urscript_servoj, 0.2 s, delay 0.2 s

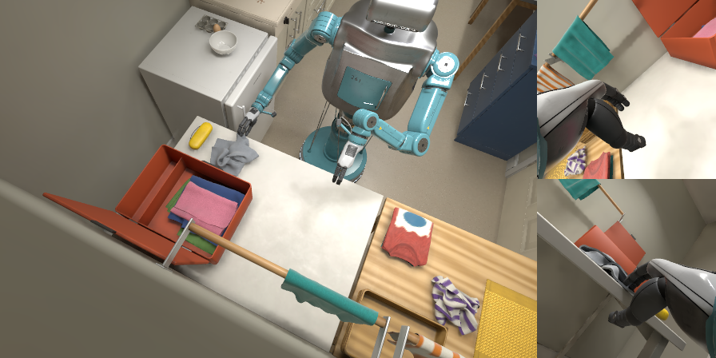R joints -18 28 8 84 21 26 10, 429 -451 -15, 80 -8 -60, 60 -6 80, 58, tips 15 11 125, 22 84 125, 4 84 126. L joints 63 9 -50 103 10 -103 53, 565 48 242, 21 1 -98, -98 -6 -21, 66, tips 15 -6 124, 21 -87 126, 4 -87 125. Torso joints 316. Base. Camera 1135 8 1278, -38 -17 -91, -44 90 2
servoj([-0.3116, 0.4886, 0.1333, 1.4667, 0.3704, 0.4620, 0.1698]) # right
rq_move(101) # right
set_thumb([0.015, 0.011, 0.125]) # right
set_index([0.022, 0.084, 0.125]) # right
set_middle([0.004, 0.084, 0.126]) # right
servoj([1.0938, 0.1649, -0.8647, 1.8049, 0.1739, -1.7896, 0.9284]) # left
rq_move(81) # left
set_thumb([0.015, -0.006, 0.124]) # left
set_index([0.021, -0.087, 0.126]) # left
set_middle([0.004, -0.087, 0.125]) # left
set_torso([0.316])
set_base([0.000, 0.000, 0.0000])

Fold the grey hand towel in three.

servoj([-0.3246, 0.4879, 0.1373, 1.4720, 0.3709, 0.4656, 0.1702]) # right
rq_move(114) # right
set_thumb([0.016, 0.013, 0.124]) # right
set_index([0.021, 0.078, 0.126]) # right
set_middle([0.004, 0.079, 0.125]) # right
servoj([1.0944, 0.1642, -0.8650, 1.8039, 0.1737, -1.7896, 0.9283]) # left
rq_move(80) # left
set_base([0.000, 0.000, -0.0001])
